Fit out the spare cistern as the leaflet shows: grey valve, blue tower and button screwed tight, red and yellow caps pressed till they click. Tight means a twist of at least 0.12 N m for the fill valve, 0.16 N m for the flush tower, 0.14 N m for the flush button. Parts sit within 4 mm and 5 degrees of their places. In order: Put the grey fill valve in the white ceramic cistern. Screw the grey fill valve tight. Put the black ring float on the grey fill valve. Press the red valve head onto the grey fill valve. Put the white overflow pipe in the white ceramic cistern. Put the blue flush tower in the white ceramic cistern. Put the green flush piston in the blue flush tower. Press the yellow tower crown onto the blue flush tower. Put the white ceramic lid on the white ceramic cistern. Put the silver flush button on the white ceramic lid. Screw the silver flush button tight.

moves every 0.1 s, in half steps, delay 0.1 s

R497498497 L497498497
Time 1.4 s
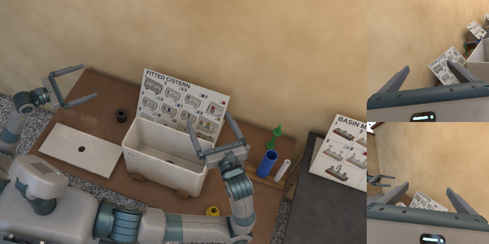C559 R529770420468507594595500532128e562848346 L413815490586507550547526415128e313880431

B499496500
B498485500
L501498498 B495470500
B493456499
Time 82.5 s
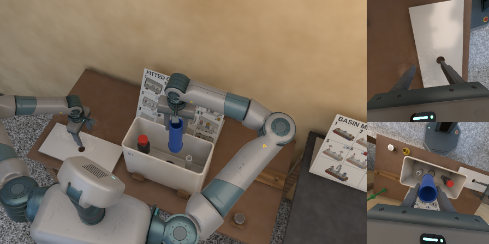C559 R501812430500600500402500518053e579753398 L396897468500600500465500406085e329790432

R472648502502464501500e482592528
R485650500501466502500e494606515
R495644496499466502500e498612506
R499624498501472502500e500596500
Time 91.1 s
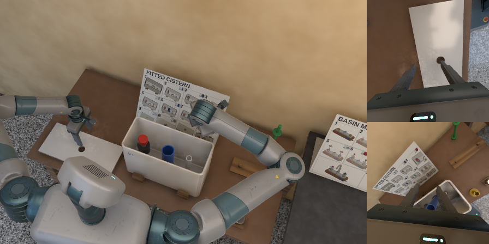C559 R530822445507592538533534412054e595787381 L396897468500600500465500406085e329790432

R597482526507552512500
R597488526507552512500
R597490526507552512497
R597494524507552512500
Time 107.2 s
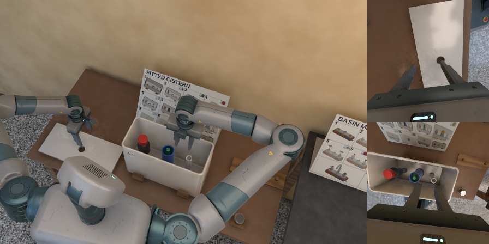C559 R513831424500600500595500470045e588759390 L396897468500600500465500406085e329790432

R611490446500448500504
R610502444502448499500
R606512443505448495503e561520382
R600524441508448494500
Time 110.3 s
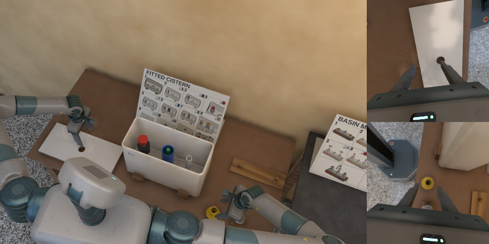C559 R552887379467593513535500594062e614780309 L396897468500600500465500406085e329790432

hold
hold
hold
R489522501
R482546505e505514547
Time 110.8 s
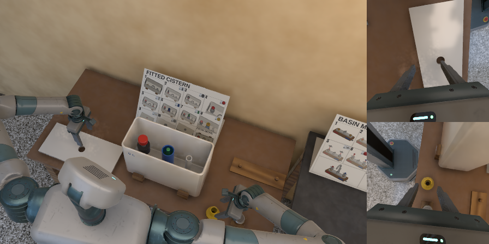C559 R552887380467593513535500594062e614780310 L396897468500600500465500406085e329790432

R473568507e503526571
R472578511
R473576509500500500500
R476566506
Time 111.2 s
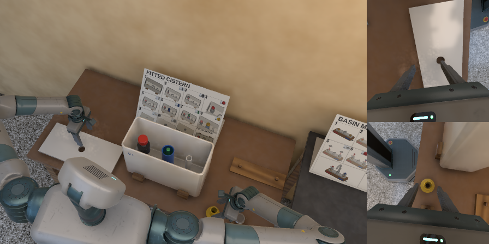C559 R549896381467593512535500594062e614783318 L396897468500600500465500406085e330790432

R482544503
hold
hold
R498500499500500500460
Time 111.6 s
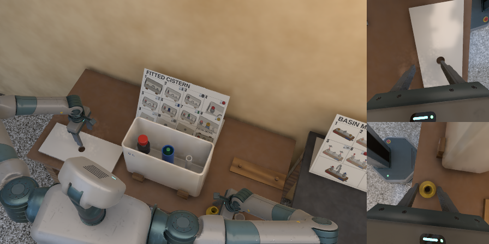C559 R546904382466593512535500594062e613787326 L396897468500600500465500406085e329790432

R499498498500500500460
R499498498500500500471
hold
hold
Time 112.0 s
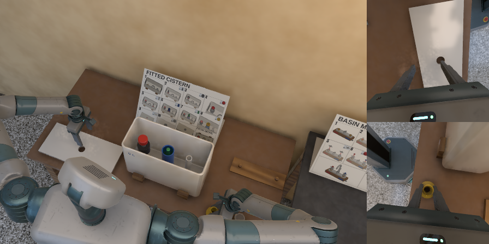C559 R545905382466593512535500594032e613787326 L396897468500600500465500406085e329790432

hold
R498472499
R498444499
R500406500500502500500
R498378499
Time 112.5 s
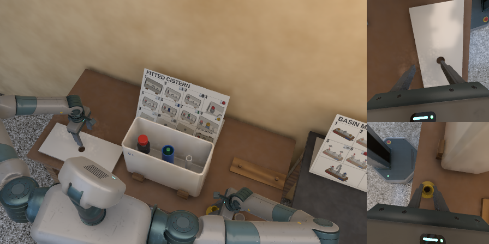C559 R546900382466593512535500594032e614786324 L396897468500600500465500406085e329790432

R499360498500504500500
R496352499
R497350497500504500500
R498348499
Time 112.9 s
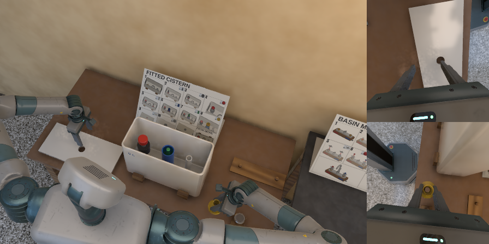C559 R546879382467593513537500593032e614780313 L396897468500600500465500406085e329790432

R496348499
R496348501499502502500
R490350505499504502500
R484350512
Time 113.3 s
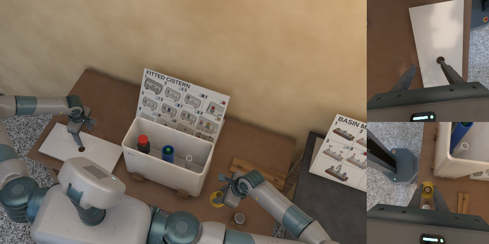C559 R545856382467593514539500592032e613776304 L396897468500600500465500406085e330790432

R473354521500504500500
R462358533
R446372549498504499500e512472603
R431388566e509458638
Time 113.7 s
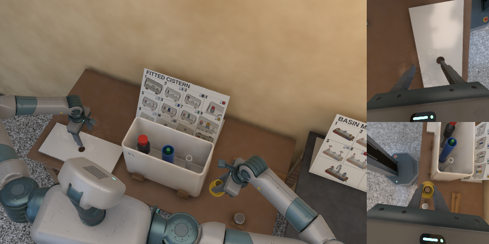C559 R542834386467593515541499591032e613773305 L396897468500600500465500406085e330790432

R416414582499504502500
R405440593
R396466601500504500500
R392488602500504500500
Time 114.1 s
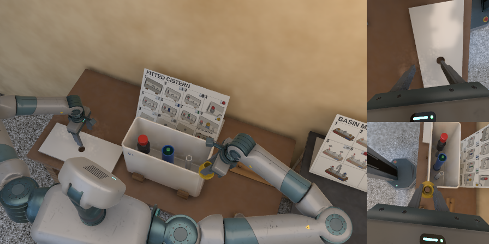C559 R529821398467593515542501591032e614767328 L396897468500600500465500406085e330790432

R392506602
R392518602502504501500
R392530600e436494665
R397540599502504501500e431502653
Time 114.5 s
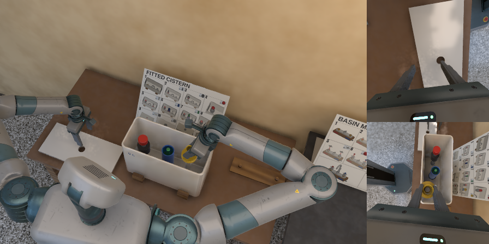C559 R513822414468594515544501590032e608762357 L396897468500600500465500406085e329790432

R400552594502504501500e426510641
R411562587502506501500
R434566564
R460564538
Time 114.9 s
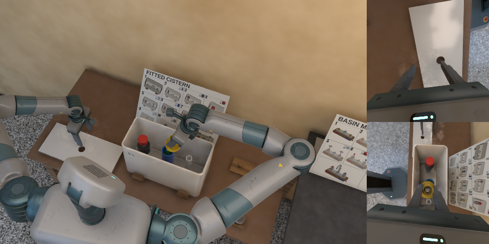C559 R498830429469594515546501589032e596762380 L396897468500600500465500406085e329790432

R483546516
R495526503
hold
hold
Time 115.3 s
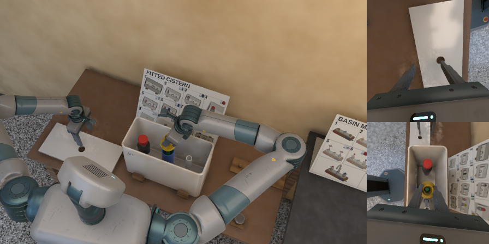C559 R494837433469594516547500588032e592767386 L396897468500600500465500406085e329790432

hold
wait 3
R501498496
R503498497
hold
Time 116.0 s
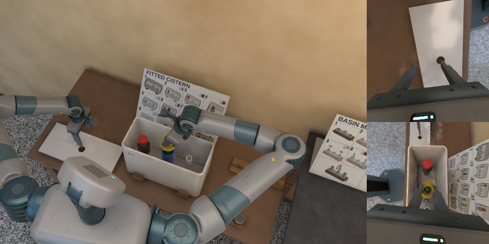C559 R494837433469594516547500588032e592767386 L396897468500600500465500406085e329790432

hold
hold
hold
R501518498502500501500
R501538498
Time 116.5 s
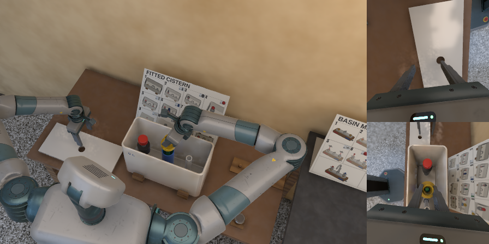C559 R494837433469594516547500588032e592767386 L396897468500600500465500406085e329790432

R501554498501500502500
R501556498
R501548498e499526502
R501540498502500501500
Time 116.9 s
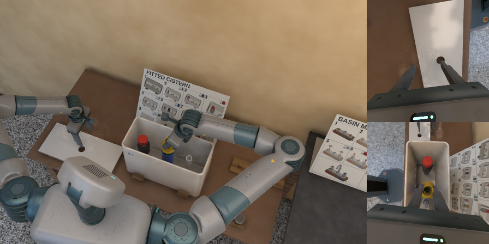C559 R494844433468593517547500588032e593772386 L396897468500600500465500406085e329790432

R501534498
R499532498
R499532498
R501532498
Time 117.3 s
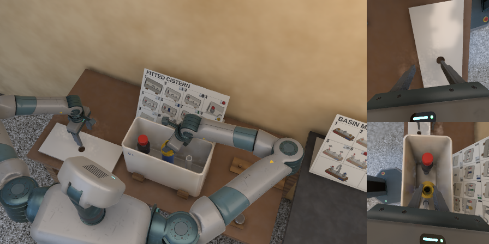C559 R494850433468593517547500588032e593775386 L396897468500600500465500406085e329790432

R501530498
R501528498
hold
hold
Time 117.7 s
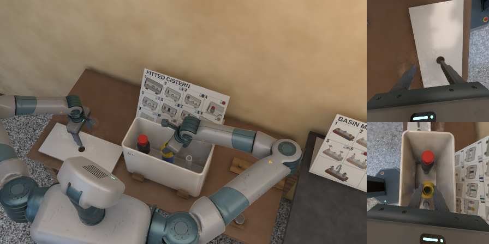C559 R494853433468593517547500588032e592777386 L396897468500600500465500406085e329790432

R503518497
R503508497
R503502497
R503496497
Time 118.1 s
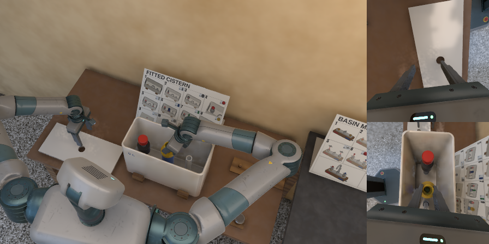C559 R494853433468593518547500588032e592777386 L396897468500600500465500406085e330790432

hold
hold
hold
hold
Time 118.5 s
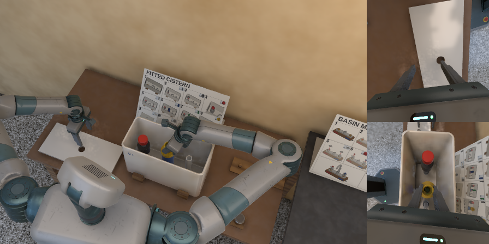C559 R494853433468593517547500588032e592777386 L396897468500600500465500406085e329790432

hold
R501498498
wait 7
R501498498500500500515
hold
hold
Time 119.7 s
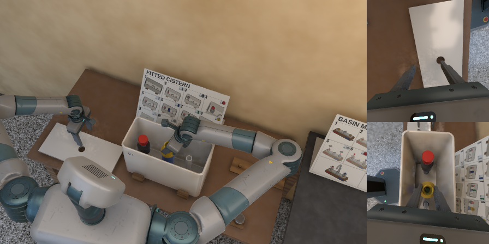C559 R494853433468593517547500588047e592777386 L396897468500600500465500406085e329790432

hold
R501494496 L501502498
R510470493 L501514498
R525446486502498501503 L502532499500502500500
R556428479504492499500 L502548499
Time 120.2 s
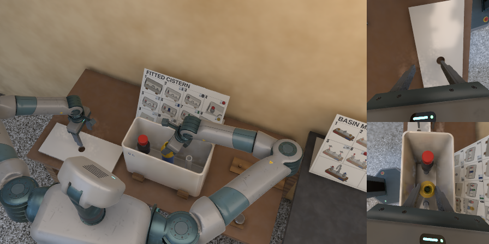C559 R495851433468593517547500588047e593777386 L396898468500600500465500406085e329791432

R587424473505484497504 L503556497
R615434468507476496500e566462386 L501552496
R633446465510472495503 L501542498
R641456465510468495500 L501526498
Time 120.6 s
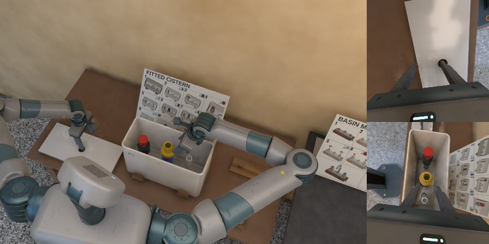C559 R508840429468593518539496592057e600771374 L397907468500600500464500407085e332795433

R643462464510468493504 L501512498500500500471
R643464464510468493500 L501504498
R643468460510468493503
R637478452511468491500
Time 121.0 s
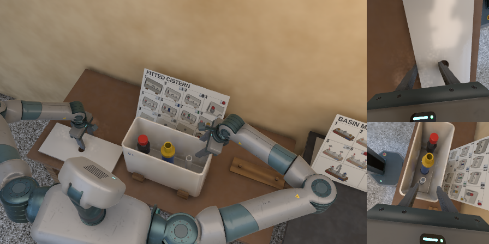C559 R530834424467593518523489597064e610769352 L397909468500600500464500407068e333797433

R627496441512468487504
R609530425512468479500
R589564413513470470503
R574588407512470464500 L500502500
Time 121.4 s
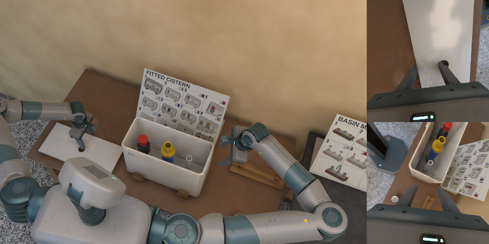C559 R550835415471594519505482598071e614771332 L397909468500600500464500407068e333797433

R564600406513470462503
R560606405511470462500
R558608406507470460500
R556608406503470461500
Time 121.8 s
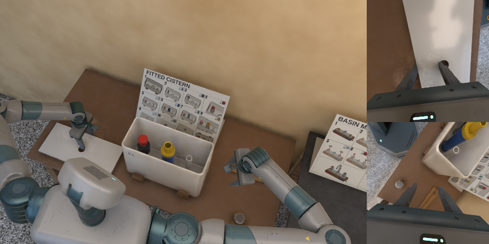C559 R561851401486597522485476596073e614775316 L397909468500600500464500407068e333797433

R555608403496470463500
R551608400485468473500
R547610401475468485500
R541614408471468494500
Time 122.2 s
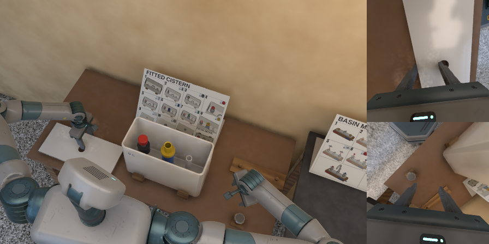C559 R570868386501598519465483592073e613776306 L397909468500600500464500407068e333797433

R533616420470468498500
R520604443475472501500
R512582466481478501500
R502552484
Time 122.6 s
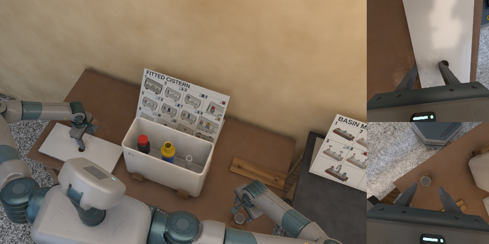C559 R575885375500600504450497587073e613778307 L397909468500600500464500407068e333797433

R500524492494494500500
R499508498
hold
hold
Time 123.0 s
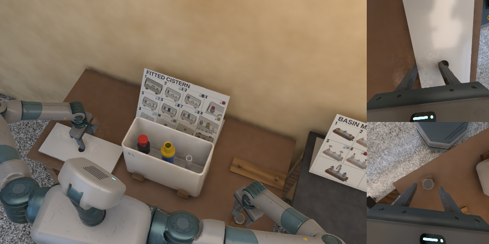C559 R575890374499600500447500585073e614780311 L397909468500600500464500407068e333797433

hold
hold
hold
R498498499
R496498501
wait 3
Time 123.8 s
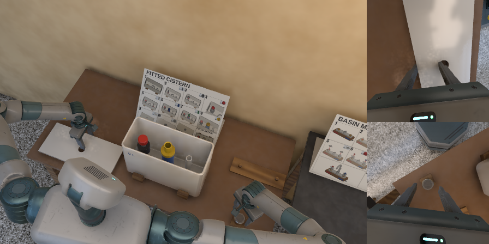C559 R575890374499600500447500585073e614780311 L397909468500600500464500407068e333797433

L500500500500500500500
L499494498504500499500
L499488498511500497500
L499476496519500493500
L497464495528500489500
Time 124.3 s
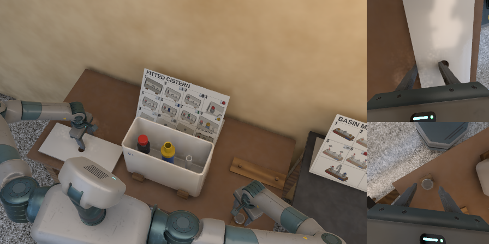C559 R575890374499600500447500585073e614780311 L397909468500600501464501407068e333797432

R499496496 L496454493537500486500
L495448490540500482500
L495446488540500482500
L496446486538502484500
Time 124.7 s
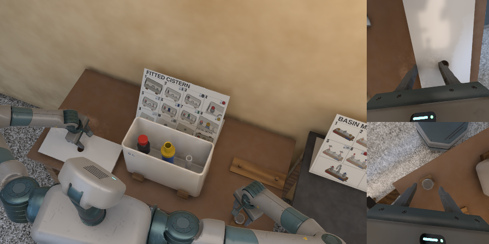C559 R575890374499600500447500585073e614780311 L396903467506598520465521409068e324796427

L496442486534502485500
L496438486527502487500
L496432491
L498424491505500497500e479464488
